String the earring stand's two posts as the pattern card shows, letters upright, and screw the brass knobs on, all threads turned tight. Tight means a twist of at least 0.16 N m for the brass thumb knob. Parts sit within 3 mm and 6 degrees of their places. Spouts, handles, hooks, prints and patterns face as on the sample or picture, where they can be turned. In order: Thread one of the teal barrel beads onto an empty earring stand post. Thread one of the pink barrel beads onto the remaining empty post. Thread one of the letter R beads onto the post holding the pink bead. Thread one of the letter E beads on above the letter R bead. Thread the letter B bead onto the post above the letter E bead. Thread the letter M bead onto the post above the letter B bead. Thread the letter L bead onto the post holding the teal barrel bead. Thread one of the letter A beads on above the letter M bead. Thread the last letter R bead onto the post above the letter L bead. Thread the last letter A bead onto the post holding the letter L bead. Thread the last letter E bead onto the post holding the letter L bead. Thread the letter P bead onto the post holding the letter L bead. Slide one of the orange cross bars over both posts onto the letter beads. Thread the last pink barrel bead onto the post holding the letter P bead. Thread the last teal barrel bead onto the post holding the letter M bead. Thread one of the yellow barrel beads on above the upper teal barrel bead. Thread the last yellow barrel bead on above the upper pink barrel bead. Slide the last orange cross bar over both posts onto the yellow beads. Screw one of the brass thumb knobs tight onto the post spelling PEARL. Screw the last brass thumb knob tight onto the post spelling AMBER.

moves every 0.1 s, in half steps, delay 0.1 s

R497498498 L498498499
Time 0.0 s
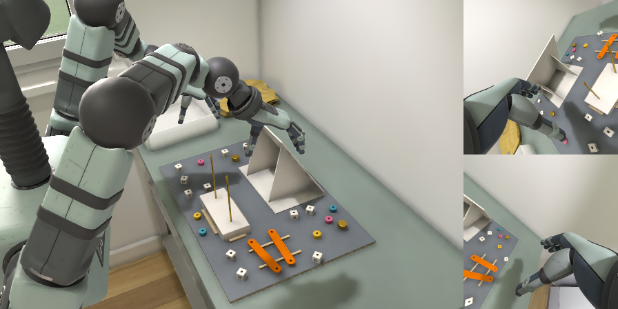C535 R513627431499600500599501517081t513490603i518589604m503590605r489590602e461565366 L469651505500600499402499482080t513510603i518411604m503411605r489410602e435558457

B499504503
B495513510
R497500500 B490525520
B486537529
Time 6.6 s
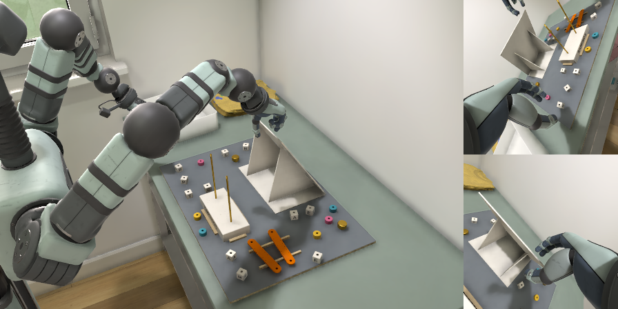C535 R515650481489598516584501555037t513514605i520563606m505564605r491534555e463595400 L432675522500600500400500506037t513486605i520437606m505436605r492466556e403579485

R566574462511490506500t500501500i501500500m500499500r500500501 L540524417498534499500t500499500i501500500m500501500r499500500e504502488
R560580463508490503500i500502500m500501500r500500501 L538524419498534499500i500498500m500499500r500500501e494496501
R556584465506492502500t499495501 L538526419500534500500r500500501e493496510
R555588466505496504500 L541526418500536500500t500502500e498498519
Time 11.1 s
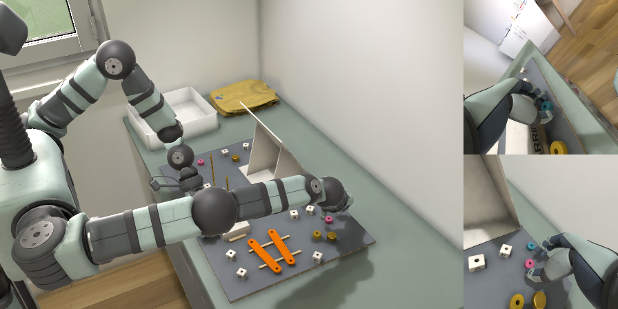C535 R550702463480595524577500564034t512516605i520563605m505562605r491534556e482637398 L466709458500600500450500587018t513477604i520446605m505446605r492466556e426600490

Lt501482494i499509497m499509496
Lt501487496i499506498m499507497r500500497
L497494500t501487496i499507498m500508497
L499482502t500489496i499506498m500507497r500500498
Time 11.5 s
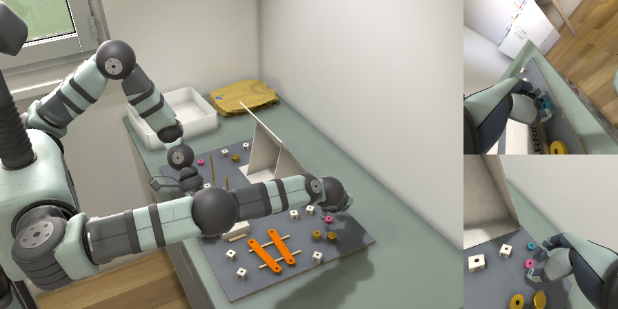C535 R550702463480595524577500564034t512516605i520563605m505562605r491534556e482637398 L466709458500600500450500587013t513473604i520448605m505447605r492466553e426600490

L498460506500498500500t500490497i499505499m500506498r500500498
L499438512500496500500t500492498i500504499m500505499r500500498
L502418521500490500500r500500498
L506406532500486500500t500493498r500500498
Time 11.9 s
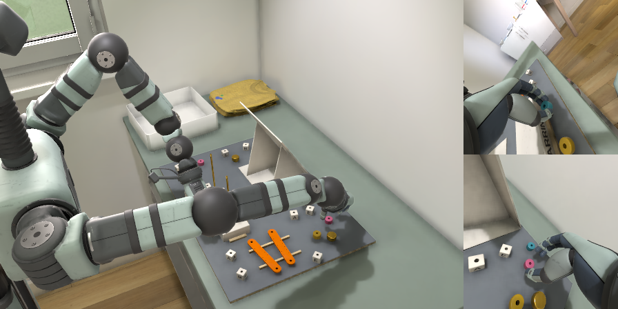C535 R550702463480595524577500564034t512516605i520563605m505562605r491534556e482637398 L467701460500600500449500586014t513474604i519448605m505447605r492466551e422594490

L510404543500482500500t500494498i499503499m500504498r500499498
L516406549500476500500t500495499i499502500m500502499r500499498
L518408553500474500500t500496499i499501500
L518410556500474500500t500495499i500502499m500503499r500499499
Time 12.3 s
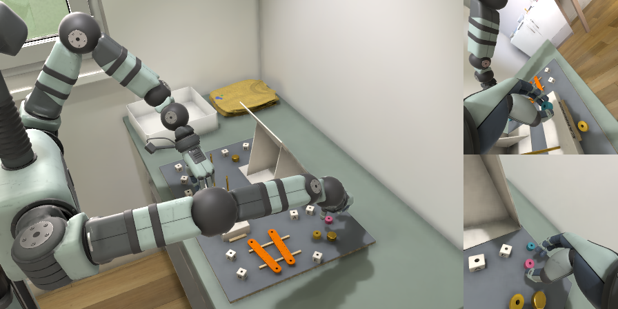C535 R550702463480595524577500564034t512516605i520563605m505562605r491534556e482637398 L469681468500600500437500578015t513475604i520448605m505447605r492465548e408582493

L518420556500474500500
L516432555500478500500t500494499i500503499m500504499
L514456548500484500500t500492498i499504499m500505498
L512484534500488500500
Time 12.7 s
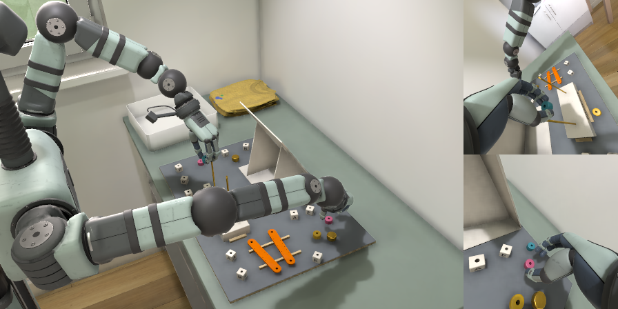C535 R550702463480595524577500564034t512516605i520563605m505562605r491534556e482637398 L473663480500600500424500565015t513475604i520448605m506447605r491464547e397577495

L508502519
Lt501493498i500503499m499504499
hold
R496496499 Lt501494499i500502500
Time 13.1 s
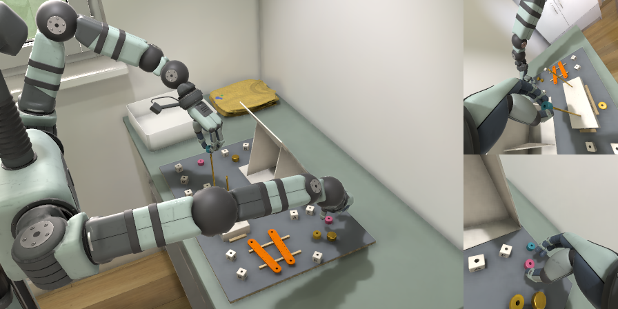C535 R550702463480595524577500564034t512516605i520563605m505562605r491534556e482637398 L475662486500600500420500561014t513475604i520449605m506447605r491464547e397577497

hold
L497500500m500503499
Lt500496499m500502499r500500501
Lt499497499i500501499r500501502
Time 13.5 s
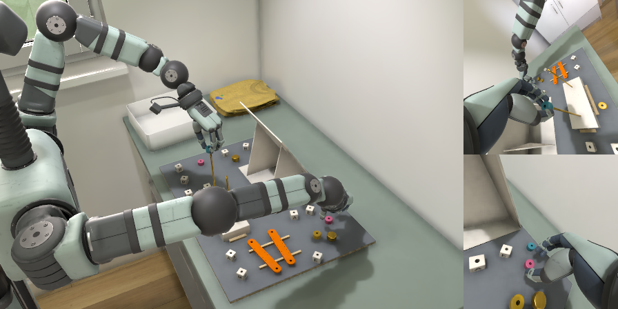C535 R550701463480595524577500564034t512516605i520563605m505562605r491534556e482637398 L475662485500600500421500561014t513475604i520448605m505447605r491464547e397577497

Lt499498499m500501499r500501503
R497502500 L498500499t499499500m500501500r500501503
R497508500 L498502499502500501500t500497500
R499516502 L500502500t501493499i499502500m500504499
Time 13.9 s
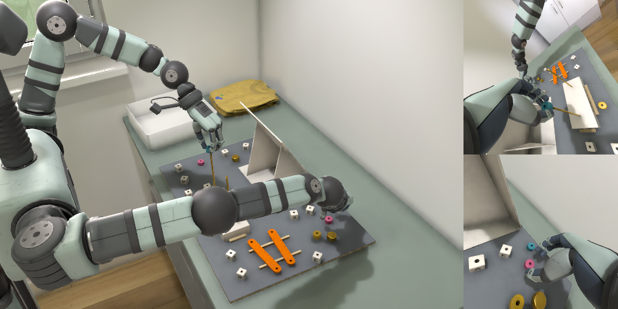C535 R550702463480595524577500564034t512516605i520563605m505562605r491534556e482637398 L475662485500600500421500561016t513476604i520448605m505447605r492465550e397577497

R500526503 L501502498503500500500t501492498i499503500r500499499
R498526503 L500506497t501494499r500499498
R497522500 L498508499t500496499m500503499
R497512500 L497510500t500497499i500502499r500501500
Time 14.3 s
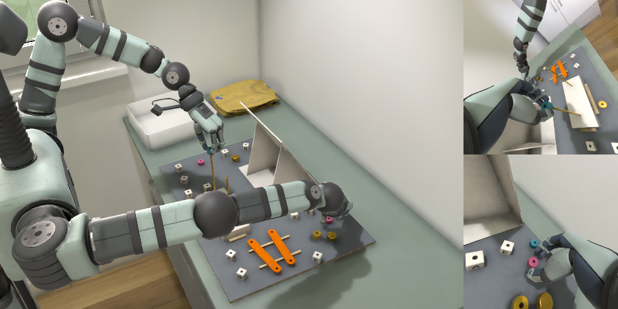C535 R551707464480595524577500564034t512516605i520563605m505562605r491534556e482641400 L476663485500600502421499561014t513475605i520448605m505447605r491465550e398578496

R496504499 L497514500t500497499m500502499r500501502
L497516500498500503500i500501500
L499518502492500507500t500498499r500500502
L500518503484500511500m500501500r500500502
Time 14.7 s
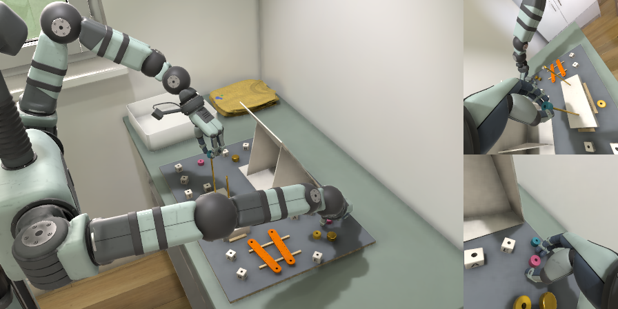C535 R551709464480595524577500564034t512516605i520563605m505562605r491534556e481643401 L476666485499600501421498561015t513476605i520448605m505447605r492466551e400579497

L502514504479500514500t500498500i500501500
L502510504477500518500
L499510504477500518500r500500501
L499512504477498518500
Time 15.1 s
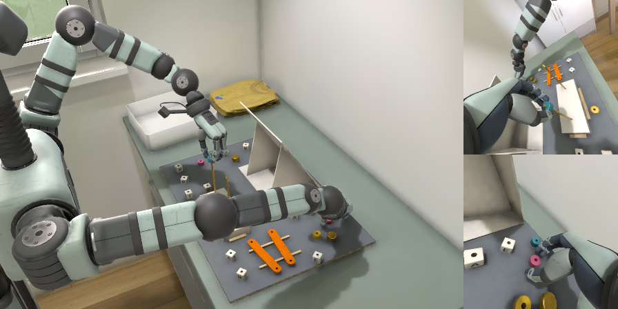C535 R551709464480595524577500564034t512516605i520563605m505562605r491534556e481643401 L476669485488598487421499561016t513476605i520448606m505447606r492466553e404584505

L502512504476498519500
L500510503478500516500
L500510503483500512500
L497510500495500504500
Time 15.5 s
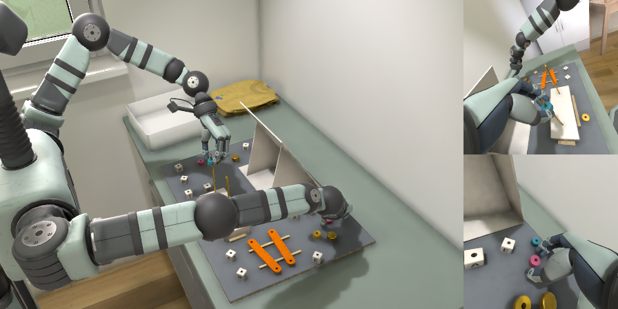C535 R551709464480595524577500564034t512516605i520563605m505562605r491534556e482643401 L476672486476592470420499561016t513476605i520448606m505447605r492466554e409592515

L495510496510500493500
L495522496517500488500r500500501
L497546498513500490500
L498570499506500495500
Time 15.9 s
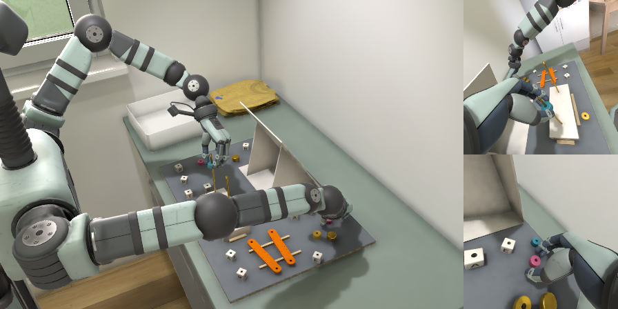C535 R551709464480595524577500564034t512516605i520563605m505562605r491534556e482643401 L476675486478594473420499561016t513476605i520448606m505447606r492466554e410592514

L498582499
L497584500
L497576500501500498500
L498558499
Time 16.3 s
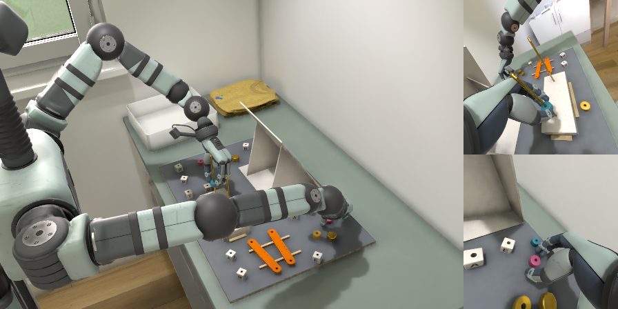C535 R551709464480595524577500564034t512516605i520563605m505562605r491534556e482643401 L476692486480595475420499561016t513476605i520448606m505447606r492466555e417599514

L498536499
L497518500
L497506500
hold
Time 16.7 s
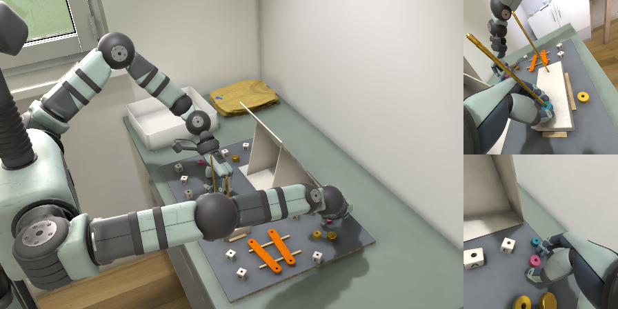C535 R551709464480595524577500564034t512516605i520563605m505562605r491534556e482643401 L476702486480595476420499561016t513476605i520448606m505447606r492466555e421604514

hold
Rt500506500i500496500m500497501 L498500499t500499500i500501500
Rt500507500i500495500m500496501 Lt501500500i500501500m500501500
Rt500507500i500495500m500495500 Lt500501500i500499500m500499500
